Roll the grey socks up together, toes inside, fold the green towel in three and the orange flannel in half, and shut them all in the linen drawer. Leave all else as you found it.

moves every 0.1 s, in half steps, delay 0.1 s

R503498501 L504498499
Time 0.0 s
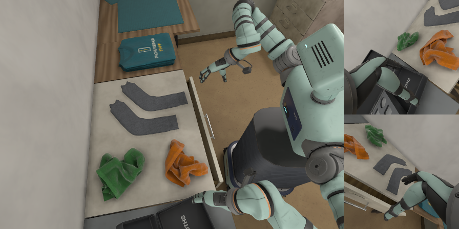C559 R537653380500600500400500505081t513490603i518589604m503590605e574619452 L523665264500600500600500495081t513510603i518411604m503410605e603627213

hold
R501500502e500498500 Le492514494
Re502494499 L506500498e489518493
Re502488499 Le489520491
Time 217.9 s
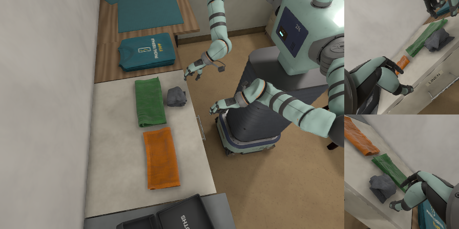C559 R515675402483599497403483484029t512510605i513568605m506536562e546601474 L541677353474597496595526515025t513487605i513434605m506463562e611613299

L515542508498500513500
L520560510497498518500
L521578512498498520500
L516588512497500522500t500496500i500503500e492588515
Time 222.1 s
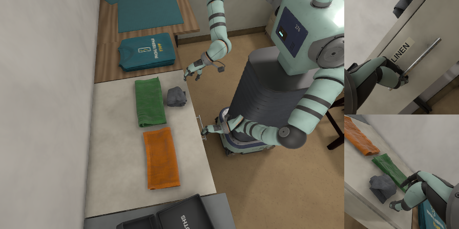C559 R515675402483599497403483484029t512510605i513568605m506536562e546601474 L531735353444582490581557513000t513464604i518458605m506463553e602660316

hold
L501494502
Lt502488495
L501494504
hold
Lt501488495
hold
L505494503
L509494503
L523494505t502488495
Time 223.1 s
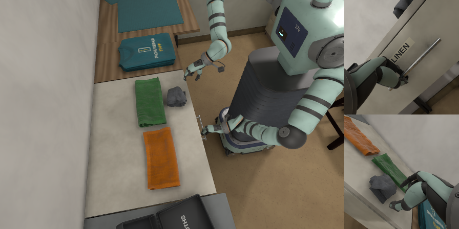C559 R515675402483599497403483484029t512510605i513568605m506536562e546601474 L531735353444582490581557513000t513464604i518458605m505462553e603660316

L538494509
L556494512
L569494514e529508486
L581494516e534508487
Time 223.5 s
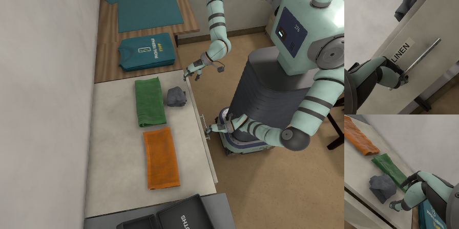C559 R514675402483599497403483484029t512510605i513568605m506536562e546601474 L537735354444582490581557513000t513464604i518458605m505462553e607661314

L590494518e542512487
R503496503 L594494518t502488495e546514487
L596494518t503488495e547516489
L596494518e548516493
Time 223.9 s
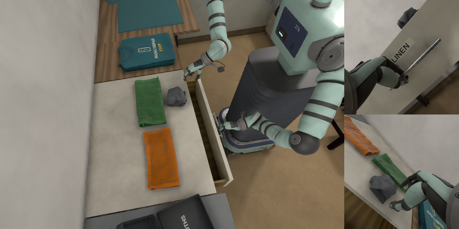C559 R515675402483599497403483484029t512510605i513568605m506536562e546601474 L555735358444582490581557513000t513464604i518458605m505462553e616663312

L594494518e549516495
L594494518e549516497
L596494518e552516498
L596494518e553514502
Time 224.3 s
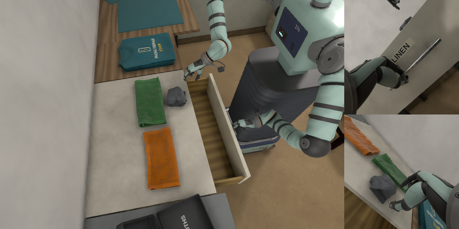C559 R515675402483599497403483484029t512510605i513568605m506536562e546601474 L575735361444582490581557513000t513464604i518458605m505462553e626667310

L596494518e554514504
L590496518e552514505
L581496516e556512505
L562494512t501488495e552506505
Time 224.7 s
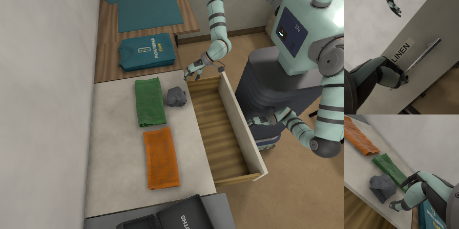C559 R515675402483599497403483484029t512510605i513568605m506536562e546601474 L594735364444582490581557513000t513464604i518458605m505462553e638670311

L545494509
L527494506500500500500t503487495
L514494504
hold
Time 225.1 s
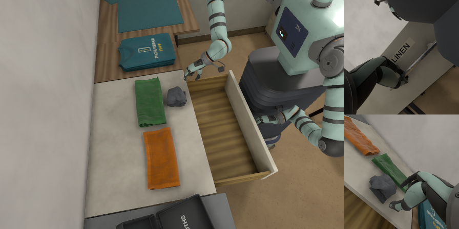C559 R515675402483599497403483484029t512510605i513568605m506536562e546601474 L604735366444582490581557513000t513464604i518458605m505462553e646671312

hold
Lt503490497i498510496
Lt501497499i499504499
Lt500501500i501500500
Lt500501500i502500500
Lt500501499i501499499
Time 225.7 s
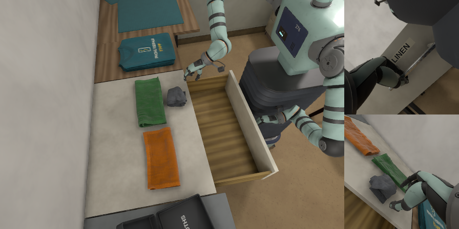C559 R515675402483599497403483484029t512510605i513568605m506536562e546601474 L604734366444582490581557513000t513466604i517455606m505462553e646671312

Lt500502499i500498499
Lt500506500i499493499m500501503
Lt500513500i498487500m500500505
Lt500514501i498486501m500500506
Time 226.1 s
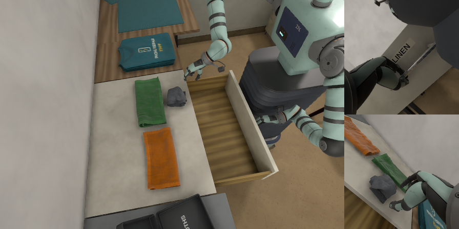C559 R515675402483599497403483484029t512510605i513568605m506536562e546601474 L604734366444582490581557513000t513468604i518454605m505462553e646671312

Li497490500m500500505
Li497495500m500500504
Li497498500m500501504
hold
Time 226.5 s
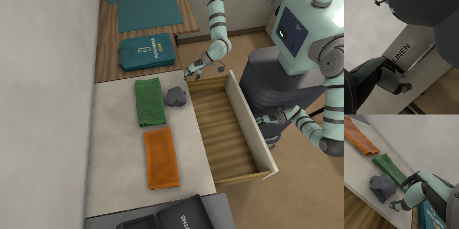C559 R515675402483599497403483484029t512510605i513568605m506536562e546601474 L604734366444582490581557513017t513481604i515440605m505463560e646671312

hold
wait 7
L505492503
L509484503
L516472503501500502500
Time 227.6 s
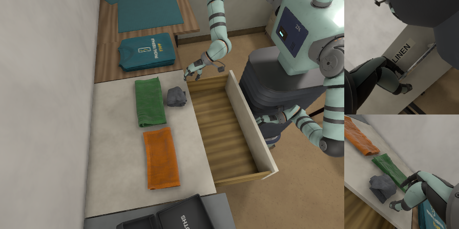C559 R515675402483599497403483484029t512510605i513568605m506536562e546601474 L605734366444582490581557513018t513482605i513439606m505464562e646671311

L520458504499500504500
L518442505499500509500e513484489
L514428504498500513500e510482486
L505416503496500520500e508482487
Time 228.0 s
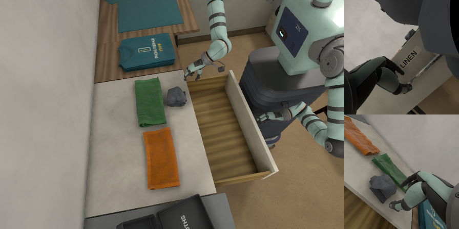C559 R515675402483599497403483484029t512510605i513568605m506536562e546601474 L608725367441580490579560513018t513482605i513439606m505464562e649668309

L494410500495500525500e504480486
L479416498497500522500e493480485
L462428499497500516500e479482486
L441446498498500507500e464482486
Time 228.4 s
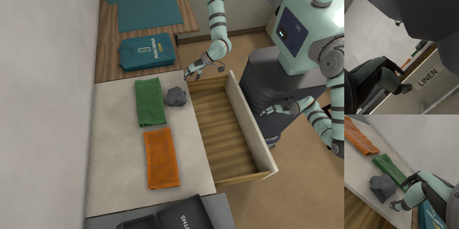C559 R515675402483599497403483484029t512510605i513568605m506536562e546601474 L606707366430571488570571512018t513482605i513439606m505464562e650663306

L423462495499500498500e451480486
L411474497501500491500e441478487
L405480497502500487500e436476491
L402484495504500486500e435472493
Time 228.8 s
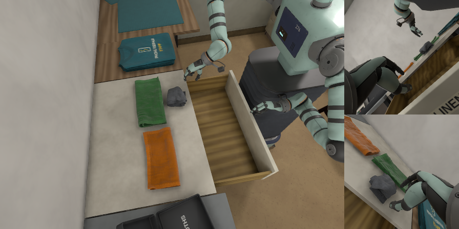C559 R515675402483599497403483484029t512510605i513568605m506536562e546601474 L590698365431571488570570511018t513482605i513439606m505464562e640659303

L400484496503500484500e435470493
L400484496503500484500e434468498
L401484498501500485500t500502500i500498500e432464498
L401482500501502483500t500508500i500492500e434462504
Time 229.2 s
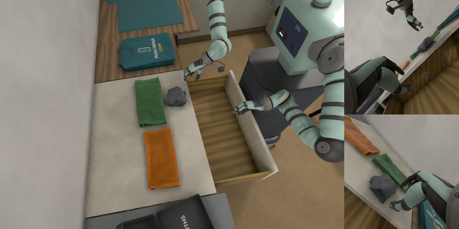C559 R515675402483599497403483484029t512510605i513568605m506536562e546601474 L567696364440579490578561513018t513482605i513439606m505464562e626653302

R499498504 L399482500503502482500e437460505
R490500507 L399482500503502484500e436458510
R477502514500498500500 L400482502503502482500e437458514
R457508524500496500500 L400482502503504482500e438460517
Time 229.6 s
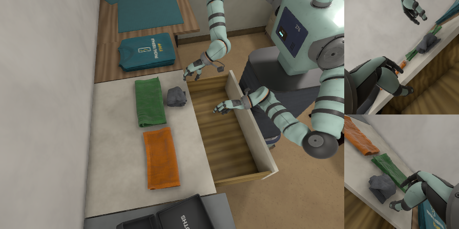C559 R514675402483599497403483484029t512510605i513568605m506536562e546601474 L545693363450586492585550513029t513489605i513432606m505464562e611644303

R439512532499496498500 L401482504503504482500e440462521
R422516539499496498500 L400482502501502483500e441466527
R411516543499494498500 L400482502501502483500e443466531
R408520546499492498500 L402484502503504482500e443468537
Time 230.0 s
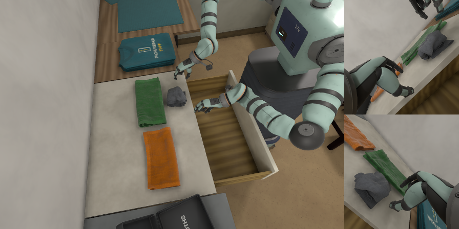C559 R500678408485599497403484481029t512510605i513568605m506536562e545606480 L523690364463593495592538512030t513490605i513431606m505464562e598636308

R408520546500494500500 L400482502503504482500e441472544
R417516541500494500500 L400482502501504483500e439474553
R429514535 L404486501501502483500e439478559
R449508525500496500500 L412486501500502487500e446482561
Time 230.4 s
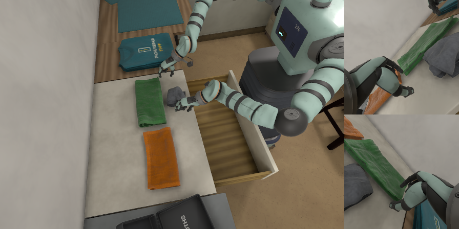C559 R480683417487599497404486476029t512510605i513568605m506536562e544612483 L500687364476597498597524510030t513490605i513431606m505464562e585629317

R471504515 L427488500501502489500
R490498507 L449488499499502492500
L471494501498502494500
R504496501 L489498499
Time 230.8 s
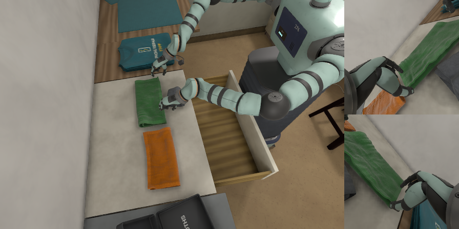C559 R472685421487599497404487474029t512510605i513568605m506536562e544616483 L484685365485599499599515509030t513490605i513431606m505464562e575626329

L499500498
hold
hold
hold
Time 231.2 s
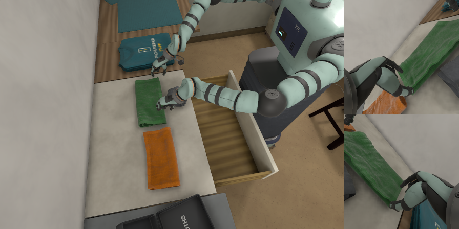C559 R472685421487599497404486474029t512510605i513568605m506536562e544616483 L482685364486599499599514508030t513490605i513431606m505464562e574626331

R503496501
hold
L504498499
hold
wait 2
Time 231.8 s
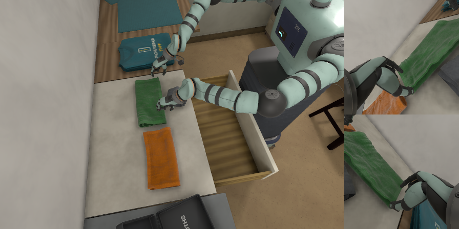C559 R472685421487599497404486474029t512510605i513568605m506536562e544616482 L482685364486599499599514508030t513490605i513431606m505464562e574626331

R500504500 L501504502
R497512499 L498512501
R493524498 L491522499
R491534497 L487532500
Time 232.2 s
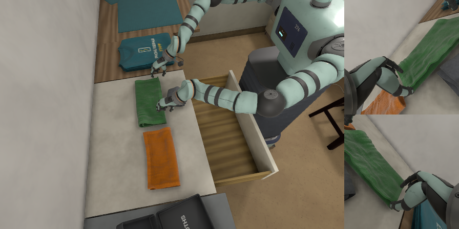C559 R471687421487599497404487474029t512510605i513568605m506536562e544617481 L481687364486599498599514508030t513490605i513431606m505464562e574627332

R491540497 L490540501
R493542498 L492542501
R497536499 L494536500
R500526500 L500528500
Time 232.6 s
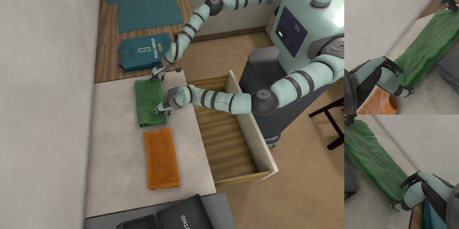C559 R468697420487599497404487474029t512510605i513568605m506536562e545625476 L478697364487599499599513508030t513490605i513431606m505464562e572633336

R503518501 L503516501
R504508501 L503508501
R505502503
L504500501
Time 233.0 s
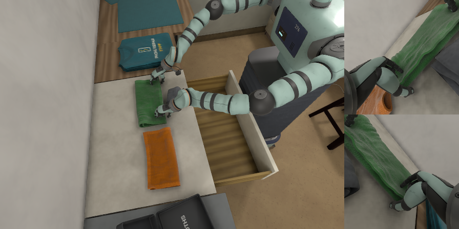C559 R468701419487599496404486474029t512510605i513568605m506536562e546630474 L478701364486599498599514508030t513490605i513431606m505464562e572636339

hold
Lt500498500i500501500
R503498501i500499501 Lt500499500
Rt500502500i500497501 L503498501t500498500i500503500
Rt500505500i500496500 Lt500496500
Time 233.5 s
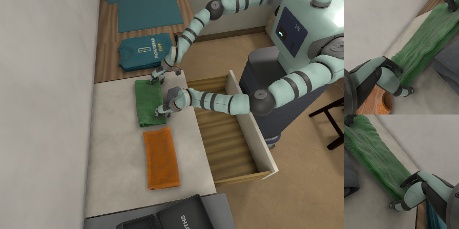C559 R468701420487599497404486474029t512510605i513568606m506536562e546630474 L478701364486599498599514508029t513489605i513431606m505464562e572636339

R503498501t501510499i501492499m500500498 L500498500t500492499i500508499m500500498
Rt500501500i500499500m500501500 Lt501487498i501513498m500500497
Rt500501500i500498500 Lt500490499
R504498501t500503500i500495500 Lt500488498i501513498m500500497
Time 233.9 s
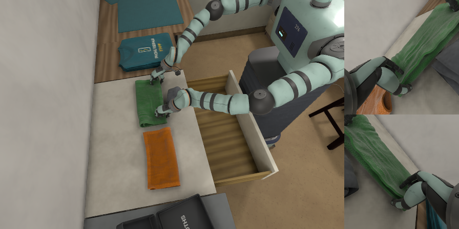C559 R467701420487599496404486474022t513516604i513565606m506537561e546630474 L477701364486599499599514508017t514480604i513439605m505464560e572636339

R503498501t501509498i501490498m500500498 L503498501m500500497
Rt501514497i501485497 L500500500t500491498i500509498
R501500502t500513497i501486497m500500497 L500500500t500494499i500507499m500500497
Rt500509498m500500497 L500498500
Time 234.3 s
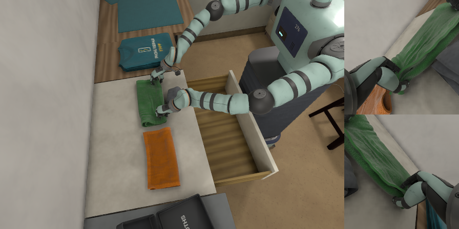C559 R467701419487599497404486474009t514525603i514556604m506537560e546631473 L477701364486599499599514508003t514471602i514447603m506464557e572636340

R502498499t500507499i501493499 Lt500496499i501506499m500500497
Ri501493498m500500497 L502500499t500494498i501507498
R503500501t500506499i501493498 L500500500i501507498m500499498
R502500499t500506498i500492498m500500497 Lt500494499i501507498
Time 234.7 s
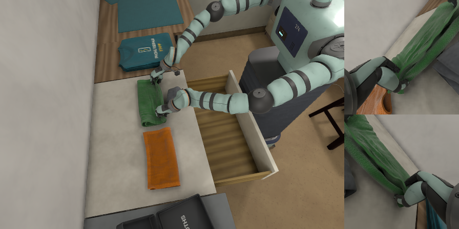C559 R467701419487599497404486474002t514530602i514551603m506537557e546631472 L476701364486599498599514508000t514469602i514449603m506464554e571637341

R500500500t500506498 L500500500t500494499i501507498
Ri501493498m500500498 Lt500493498i501507498
R501500502t500507498i501493498m500501498 L500500500i501508498
Ri501492498 L498500501t500493498
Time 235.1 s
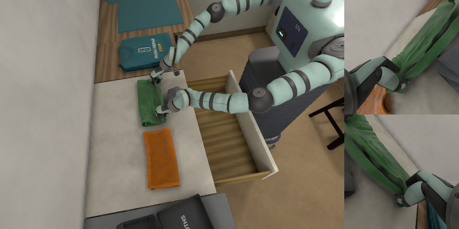C559 R466701419487599496404486474000t514530602i514549603m506537554e547632471 L476701364486599498599514508000t514469602i514450603m506463553e571637341

R500502500
Rt500508498 Lt500492498
Li501508498
Rt500509498i501492498 L500502500t500491497
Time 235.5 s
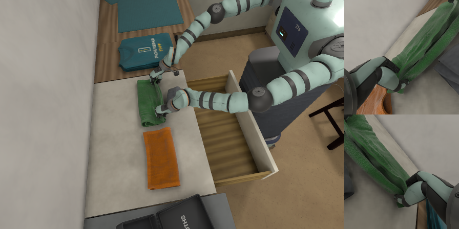C559 R466701419487599496404486474001t513530603i514548604m506538553e547633470 L476701364486599498599514508000t514469603i514451604m506463553e571637342

Li501509497
Rt500509497 Lt501490497
R501502502t501510497i502491497 L500502500
hold
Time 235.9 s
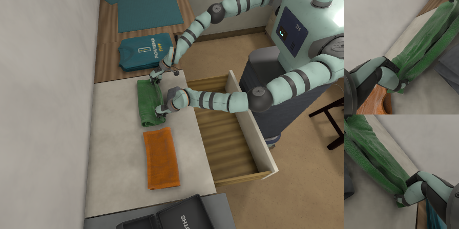C559 R466701419487599496404486474000t513530603i513548604m506538553e547633470 L476701364486599498599514508000t513469603i513452604m506463553e571637342

L500502500
Rt500511497
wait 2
R503494501i501490496 L500492500
R503482501 L500480500
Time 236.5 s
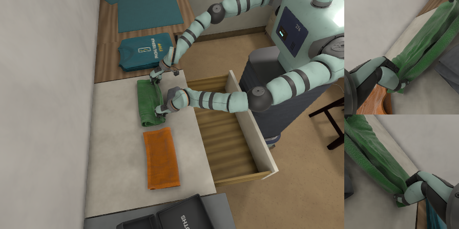C559 R466701419487599497404486474000t514531604i514549604m506538553e547633470 L475701364486599498599514508000t514469603i513452604m506463553e571637343

R503462501t500511496 L502460499
R505440503499500503500e491454518 L506440500501500502500i502509497e500464481
R514422504 L511424503501500504500
R520414504499500504500 L518414505499500504500
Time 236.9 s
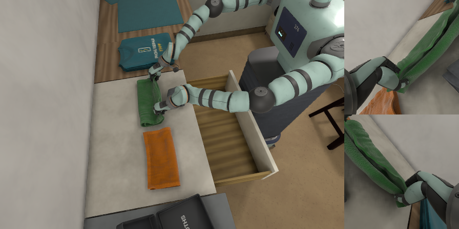C559 R465692419486599496404485475000t514531604i513549604m506538553e545626474 L475692363485599499599515508000t514468603i514451604m506463553e571632339

R523412505498500507500 L523412505498500507500
R527412506497500509500 L525412505499500509500
R532414507497500509500 L531416505499500511500
R538418507497500509500e506440534 L538420507501502508500e520458464
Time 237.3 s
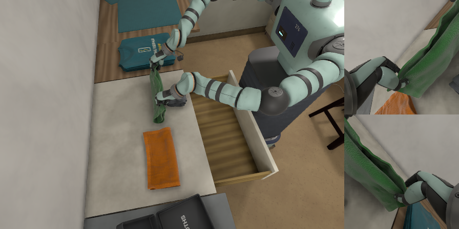C559 R470673420480598495406479475000t514531604i513549604m506538553e544612483 L479673364479598498597521508000t514468603i514451604m506463553e574622330

R549424508498500507500 L547424508500502506500t500491497i501510496e525456465
R556432510499500504500 L556432510499500504500e524464469
R558446511 L556444512e525468473
R554458510 L554458510500500500500
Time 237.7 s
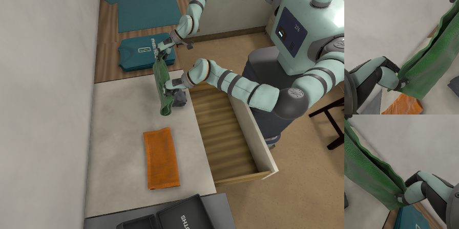C559 R480657421474596493407473475000t514531603i513549604m506538553e547598492 L490657366474597497596526508000t514468603i514451604m506463553e580613322

R540472508 L540470508
R527482506 L527482504
L513492502
R504496501
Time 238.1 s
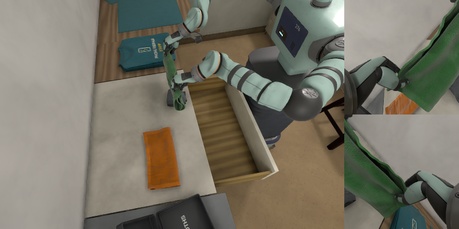C559 R488652423475597493407474475000t514531603i513549604m506538553e549592497 L497652367474597498596526508000t514468603i514451604m506463553e584608318

hold
R503496501
hold
hold
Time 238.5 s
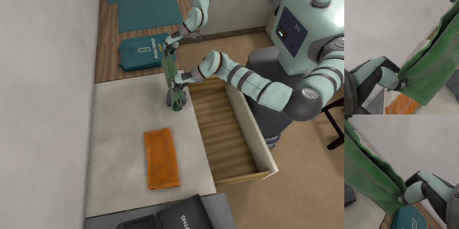C559 R488652423475597493407474475000t514531603i513549604m506538553e549592497 L497652367474597498596526508000t514468603i514451604m506463553e584608318

L501494502
hold
hold
hold
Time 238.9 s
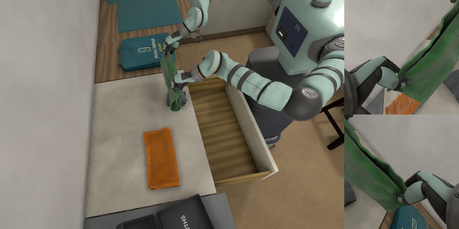C559 R488652423475597493407474475000t514531603i513549604m506538553e549592497 L497652367474597498596526508000t514468603i514451604m506463553e584608318

hold
hold
hold
hold
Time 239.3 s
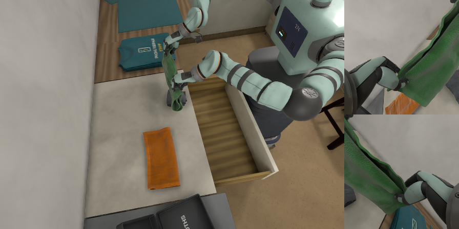C559 R488652423475597493407474475000t514531603i513549604m506538553e549592497 L497652367474597498596526508000t514468603i514451604m506463553e584608318

hold
hold
hold
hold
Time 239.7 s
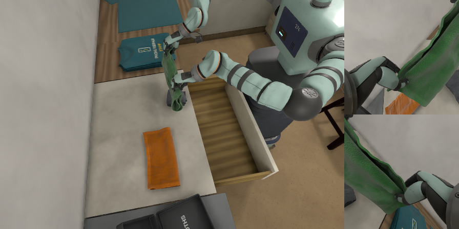C559 R488652423475597493407474475000t514531603i513549604m506538553e549592497 L497652367474597498596526508000t514468603i514451604m506463553e584608318

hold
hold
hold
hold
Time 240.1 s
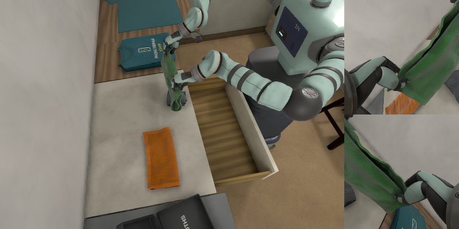C559 R488652423475597493407474475000t514531603i513549604m506538553e549592497 L497652367474597498596526508000t514468603i514451604m506463553e584608318

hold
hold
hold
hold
